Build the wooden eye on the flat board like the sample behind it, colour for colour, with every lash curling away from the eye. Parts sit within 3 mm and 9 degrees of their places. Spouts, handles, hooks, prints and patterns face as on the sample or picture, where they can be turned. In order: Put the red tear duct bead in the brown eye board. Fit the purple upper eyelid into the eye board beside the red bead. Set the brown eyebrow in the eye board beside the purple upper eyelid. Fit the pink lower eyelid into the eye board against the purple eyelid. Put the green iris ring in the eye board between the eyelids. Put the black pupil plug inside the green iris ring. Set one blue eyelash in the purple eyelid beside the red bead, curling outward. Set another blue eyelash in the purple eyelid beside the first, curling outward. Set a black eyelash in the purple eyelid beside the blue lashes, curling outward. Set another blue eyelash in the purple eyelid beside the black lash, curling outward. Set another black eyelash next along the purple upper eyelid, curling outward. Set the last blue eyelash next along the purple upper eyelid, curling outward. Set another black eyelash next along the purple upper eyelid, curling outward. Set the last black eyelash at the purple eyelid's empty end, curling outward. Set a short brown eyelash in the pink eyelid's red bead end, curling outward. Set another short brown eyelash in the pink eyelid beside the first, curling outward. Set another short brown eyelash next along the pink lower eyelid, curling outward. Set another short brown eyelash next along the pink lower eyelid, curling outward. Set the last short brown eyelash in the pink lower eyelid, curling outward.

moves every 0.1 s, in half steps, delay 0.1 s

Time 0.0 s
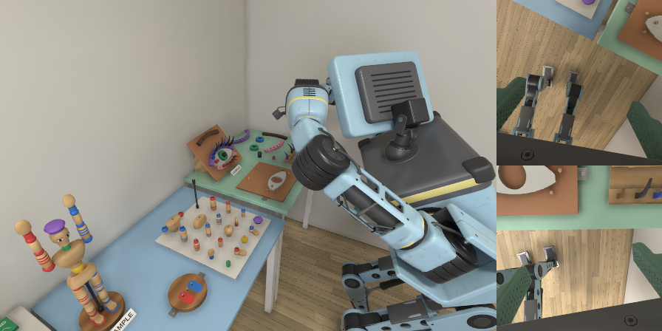C532 R572638526500600500527500596110e648589537 L541613439501600499527500596110e536576365

hold
L493502485500498500500
L482504461
L469504435500494500500
L461506411500492500500
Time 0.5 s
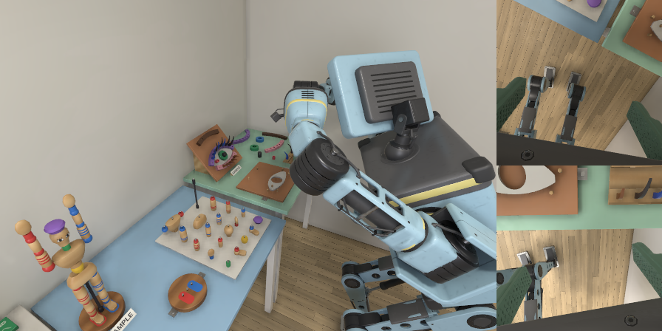C532 R572638527500600500527500596110e648589537 L537613431500600499524500597110e533577357

L455508398500492500500e475512397
L451508392500490500500e482512393
L451508392500490500500e491514394
L453510393500490500500
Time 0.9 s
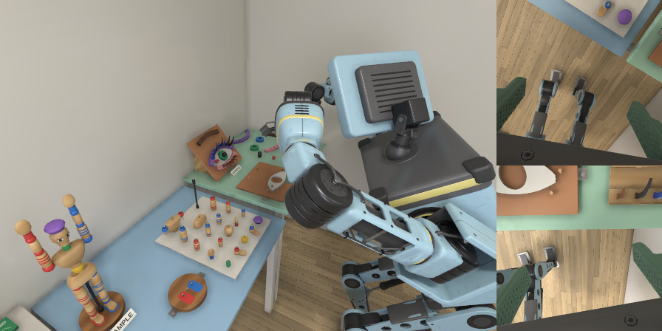C532 R572638526500600500527500596110e648589537 L527615408500600500518500598110e529580334

L453508393498490499500
L451508392498492499500
L450508394500492500500e515524409
L451508392500490500500e522522412
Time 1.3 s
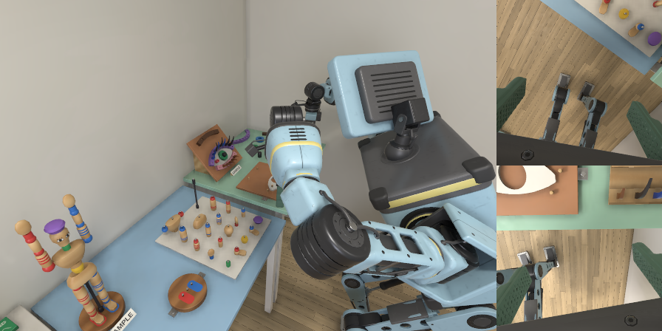C532 R572638526500600500527500596110e648589537 L518617387501600500512500599110e529585318

L453508393499490502500e524526419
L453510393497490501500e526528426
L450508394498490499500e527528433
L451508392500490500500e530526438
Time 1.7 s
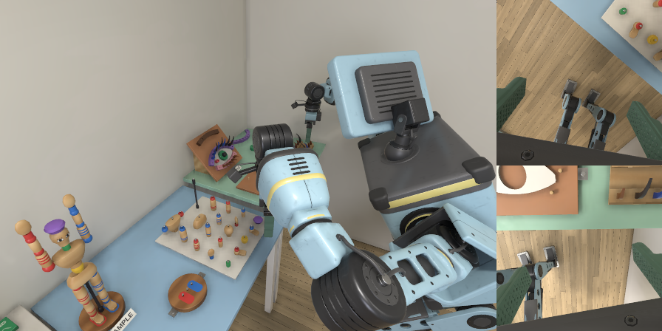C532 R572638526500600500527500596110e648589537 L506619360501600500503500600110e536593296

L451508392499490502500
L453508393499492502500
L455510398499492502500
L457510405498492499500
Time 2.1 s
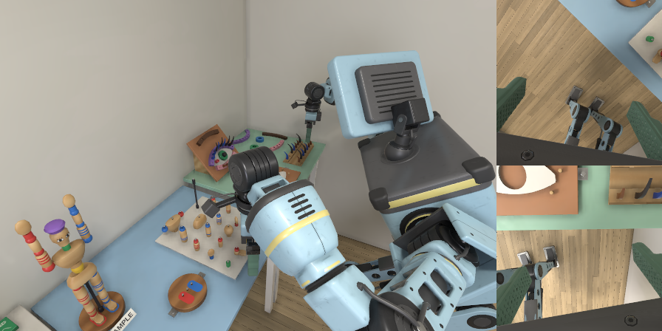C532 R572638526500600500527500596110e648589537 L497621339500600501497499600110e541597286

L465506423498492499500
L475504446e515504484
L485502471499498502500e510498491
L493500489
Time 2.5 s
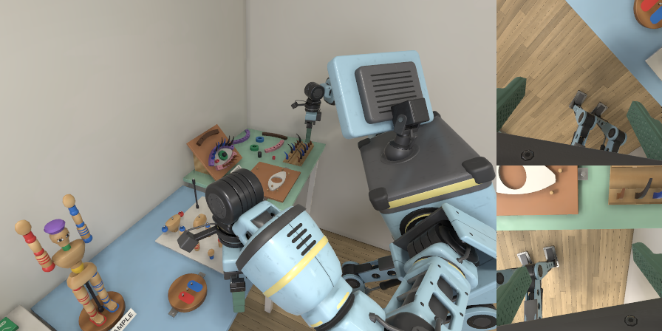C532 R572638526500600500527500596110e648589537 L491623324500600500493500600110e545600281

hold
hold
R500502500 L499502502
R500512500e498508499 L499514502e495518502
R500530500e498522499 L499530502e493536502
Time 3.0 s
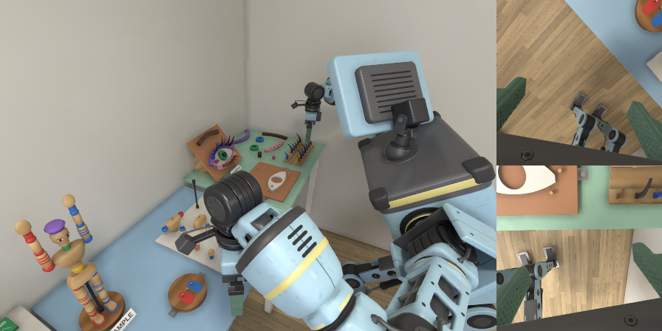C532 R572639526500600500527500596110e648590536 L490624324500600500493500600110e544602281

R498540499e497536501 L500540500e494542500
R498536499500500500500e499538502 L500536500e496538499
R502524501e500528500 L500522500e498526499
Re503510499 L503506499
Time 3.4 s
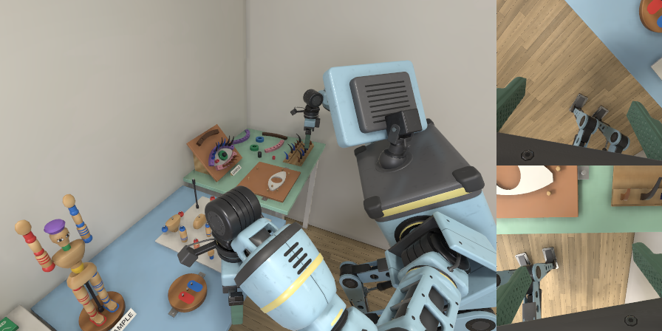C532 R571647526501600500527500596110e648597537 L490632324500600500493500600110e544610280

hold
hold
hold
hold
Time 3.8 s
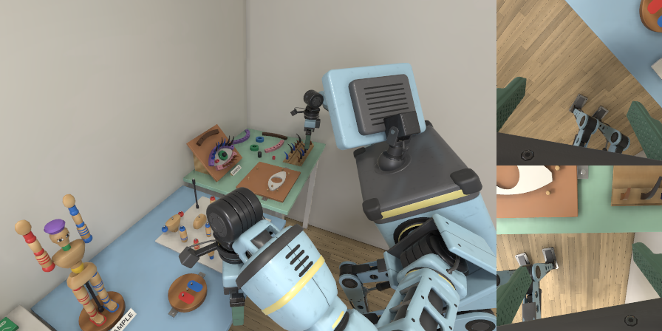C532 R572646526501600500527500596110e648597537 L490631323500600500493500600110e544610280

R483514517500492500500
R466530540500484500460
R448548559500476500460
R436560574499472502460
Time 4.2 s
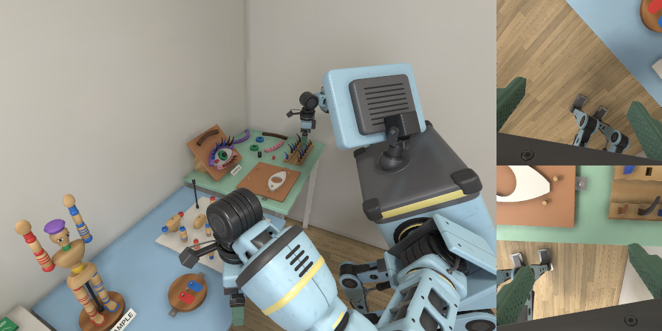C532 R565652534501600499516501599088e642596537 L490631323500600500493500600110e544610280

R429564580501468503460
R429564582502466501463
R429566582502468501500
R429566580501468503500
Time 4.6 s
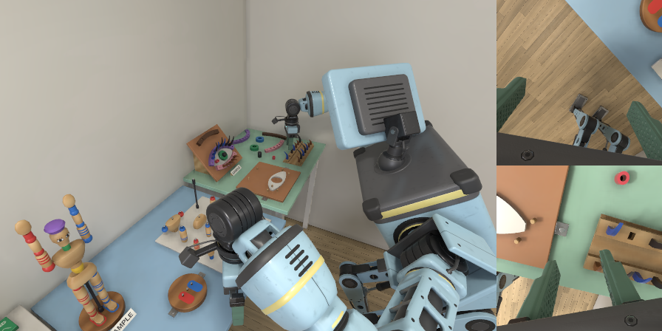C532 R549667552501600499492501600036e623597537 L490631323500600500493500600110e544610280

R433566575501470503500
R441562566501474503500
R456552548501480503500
R474540529502488501500
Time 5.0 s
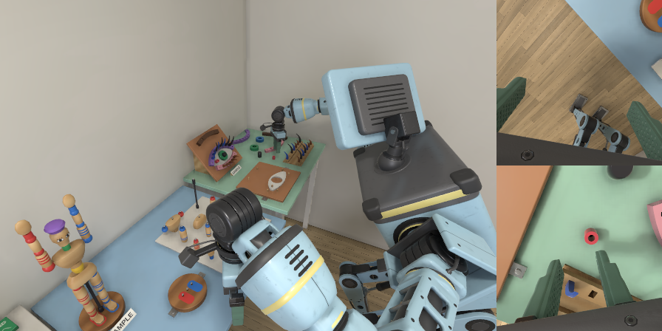C532 R537680566500600499473501596036e605605535 L490631324500600500493500600110e544610280

R489522513
L500500500
hold
hold
R500516500
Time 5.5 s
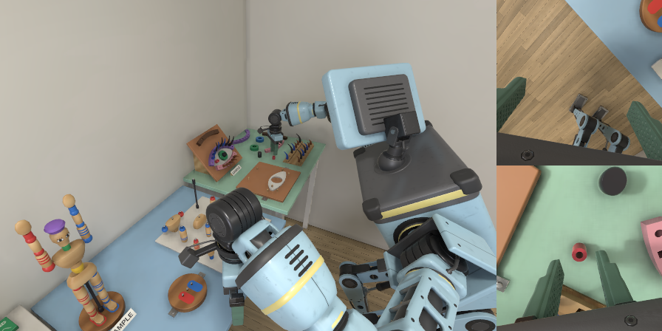C532 R536683567500600500471500596036e602607534 L490631323500600500493500600110e544610280

R500532500500498500500
R500536500
R499530502500500500496
R500520500
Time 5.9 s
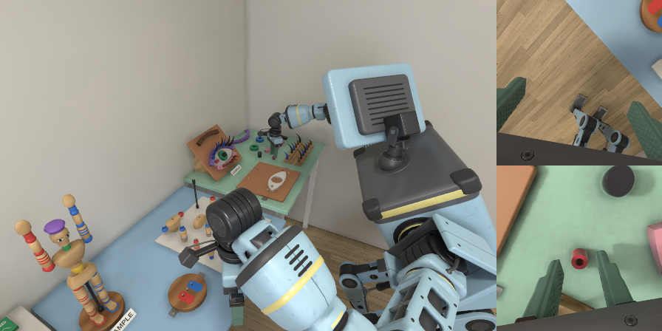C532 R536689568500600500470500595036e601610534 L490631324500600500493500600110e544610280

R500510500500500500467
R500504500
hold
hold
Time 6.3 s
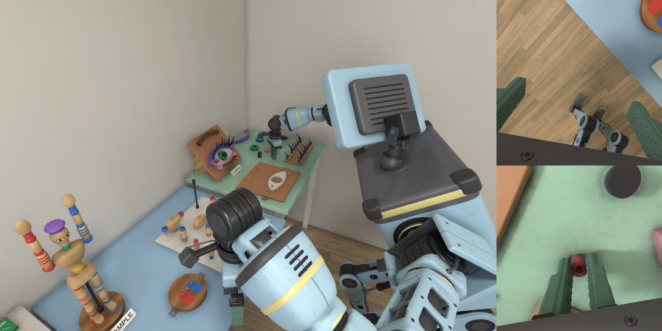C532 R536691568500600500470500596016e601611534 L490631323500600500493500600110e544610280

R498498499
R500478496
R499454485
R495444456
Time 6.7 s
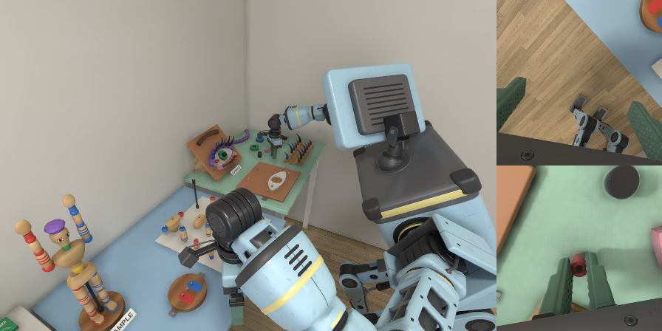C532 R535686566500600500470500595016e602608534 L490631324500600500493500600110e544610280

R491450426
R488464406
R487478393
R485488386e496460482
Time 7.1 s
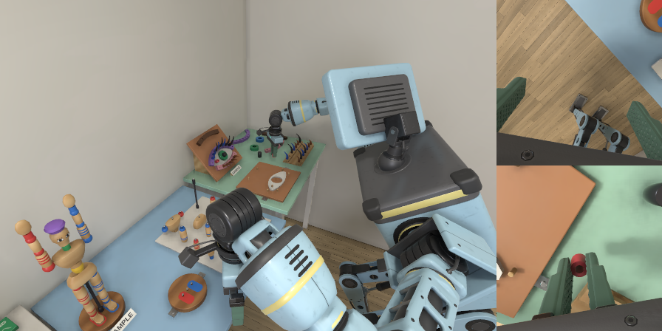C532 R533678547500600501470499596016e606599533 L490631323500600500493500600110e544610280

R486494384
R485496386
R485496386
R485498386e473490481
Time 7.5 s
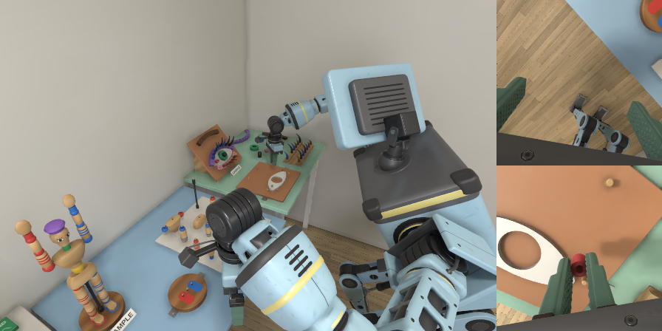C532 R530677521500600501471500596016e601592528 L490631324500600500493500600110e544610280

R485500386e473512492
R486506394e471520493
R488510408e468526494
R490518434e474526496
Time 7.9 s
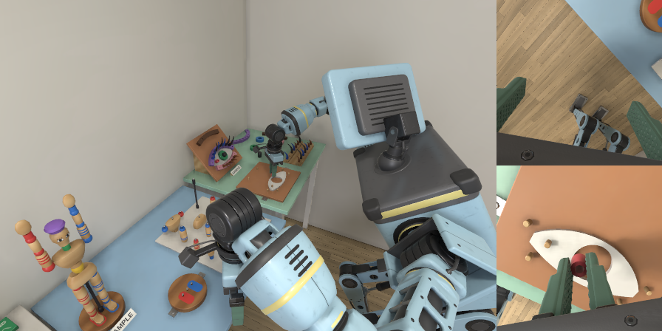C532 R527678498500600500470500596016e594596525 L490631323500600500493500600110e544610280

R495522462499500502500e482520497
R498516482
hold
hold
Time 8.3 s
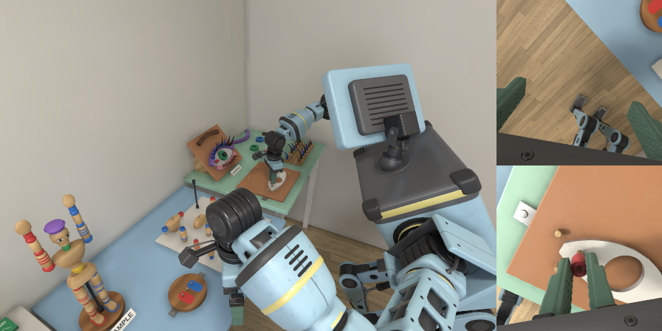C532 R527681493500600500470500596016e591598525 L490631324500600500493500600110e544610280

hold
R499502502
R501508503
R502512501
R500512500
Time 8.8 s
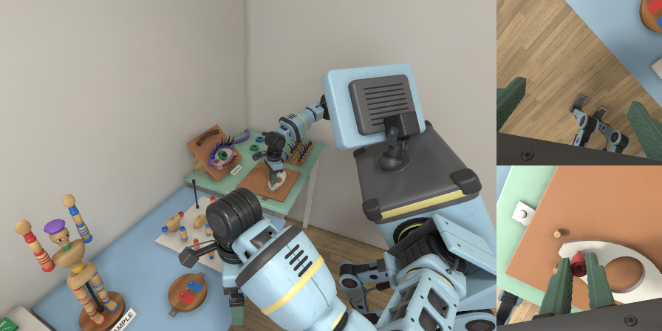C532 R527682493500600500470500596016e591599525 L490631324500600500493500600110e544610280

R500510500
R500510500500502500500
R500512500
R500512500
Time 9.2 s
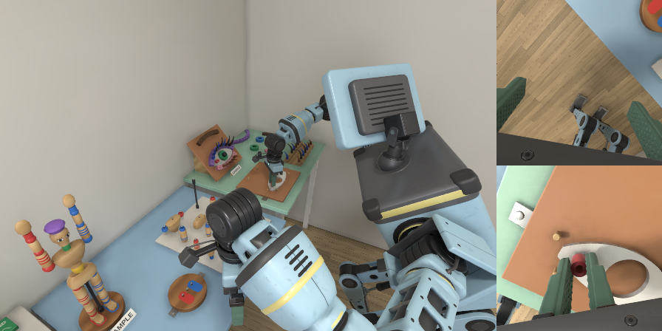C532 R527684493500600500471500596016e591599525 L490631324500600500493500600110e544610280

R500512500
R500510500e497512503
R500510500e502514507
R500512500
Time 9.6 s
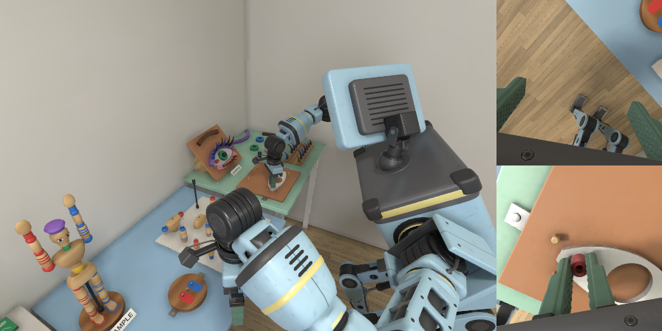C532 R527686493499600500471500596016e590602526 L490631323500600500493500600110e544610280

hold
R500500500
hold
hold
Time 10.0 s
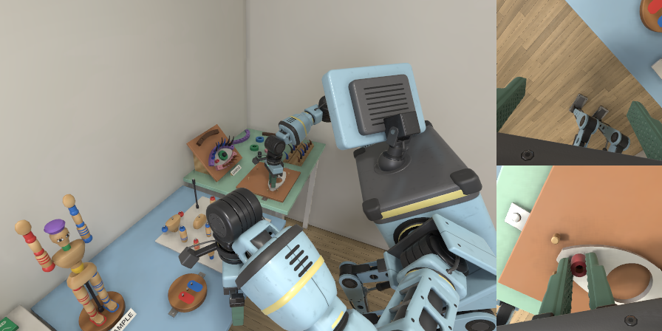C532 R527686493500600500471500596016e590602526 L490631324500600500493500600110e544610280

hold
hold
hold
R500500500500500500511
hold
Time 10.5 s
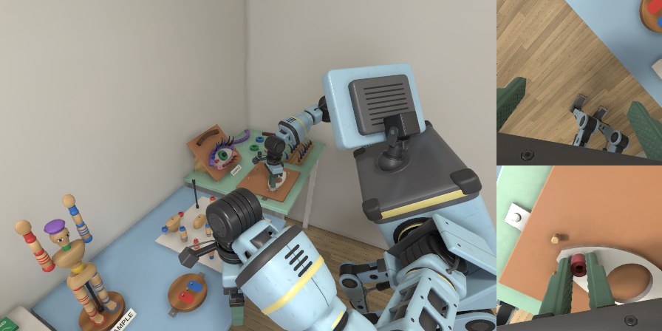C532 R527686493500600500471500596021e590602526 L490631323500600500493500600110e544610280

hold
hold
R500490500
R500460500
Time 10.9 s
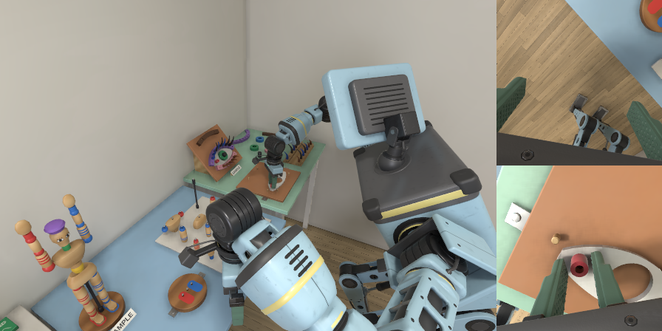C532 R527686493500600500471500596027e591601526 L490631324500600500493500600110e544610280

R500438500
R500436500
R500452500
R499476497
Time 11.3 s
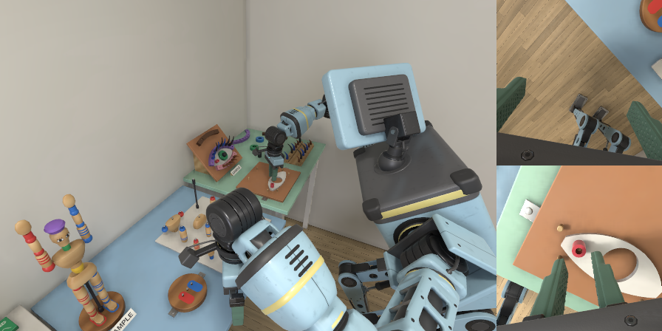C532 R527673493499600500471500596027e594596525 L490631323500600500493500600110e544610280

hold
hold
hold
hold
B503496502
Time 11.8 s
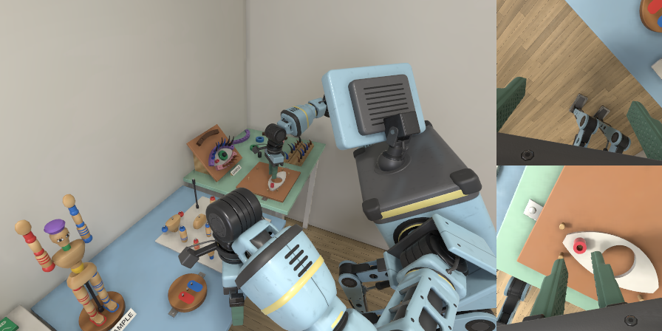C532 R527672492500600500471500596027e594596525 L490631324500600500493500600110e544610280

B507490506
R499502504 B511484509
B514480512
B517476515
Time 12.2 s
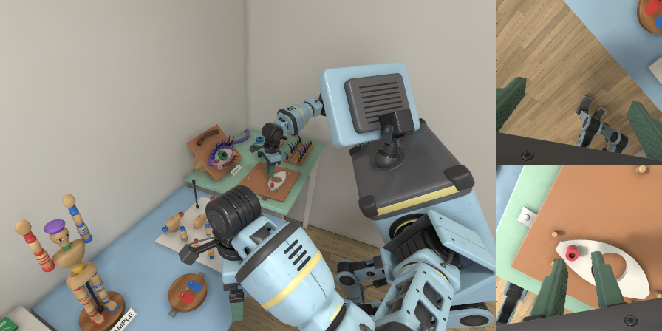C532 R522672497500600500469500595027e588596531 L490631327500600500490500600110e544610285

B520472517
B522468518
B524466520
B525465521
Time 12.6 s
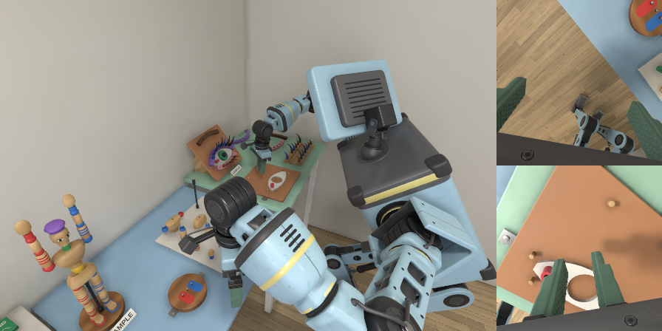C532 R510672506500600500464500593027e574596544 L488631334500600500485500599110e545610295

B525465521
B524466521
B523467520
B522469519
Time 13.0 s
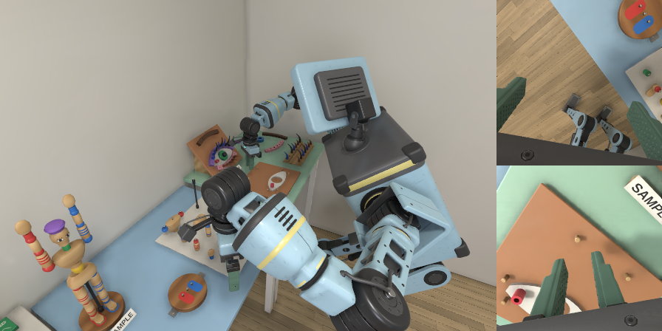C532 R497672515500600500458500591027e558596557 L486631342500600500478500598110e545610307

B520472517
B517476515
B514480512
B511485509
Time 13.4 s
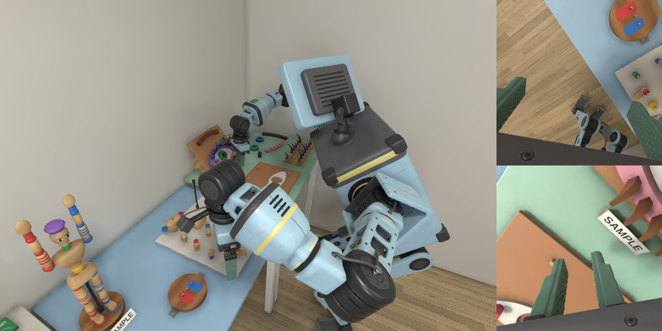C532 R487672521500600500453500589027e546596565 L483631348500600500474500596110e544610316

B507490506
hold
hold
hold
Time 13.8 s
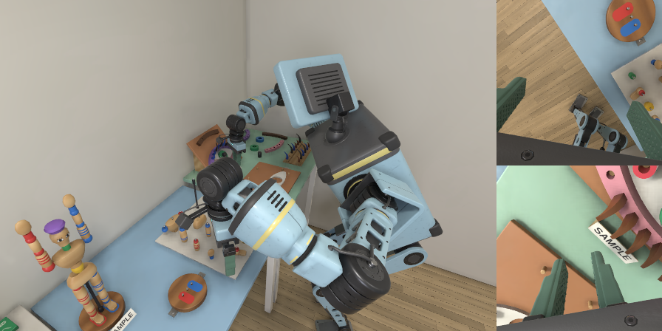C532 R484672522500600500453500588027e543596567 L483631349500600500473500596110e544610317

hold
hold
hold
hold
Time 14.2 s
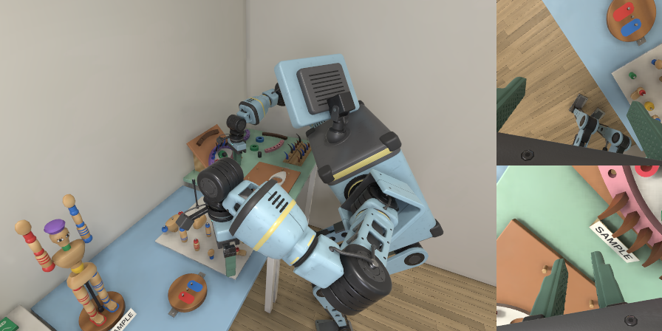C532 R484672522500600500453500588027e543596567 L483631349500600500473500596110e544610317

E500501
E498514
E495538
E492561
E491568
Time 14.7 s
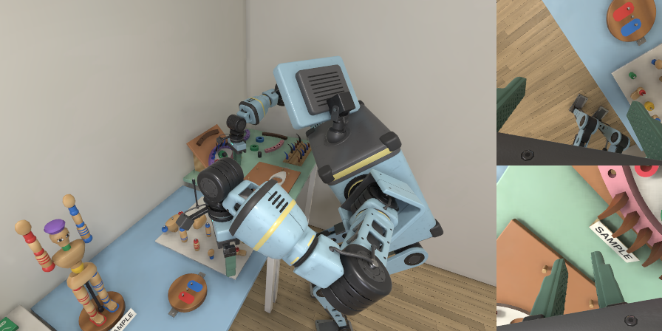C532 R484672522500600500453500588027e543596567 L483631349500600500473500596110e544610317

E493553
hold
hold
hold
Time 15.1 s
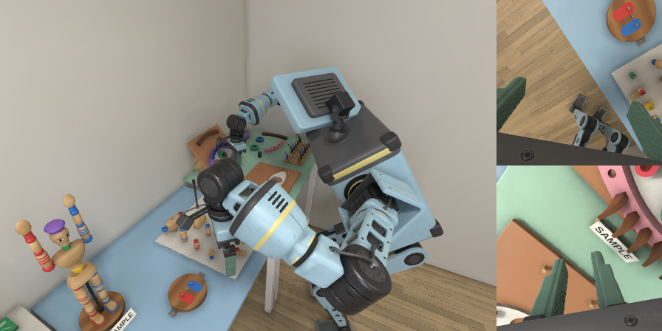C532 R484672522500600500453500588027e543596567 L483631349500600500473500596110e544610317

hold
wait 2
R500472500
R500442500
R501416503500502500500
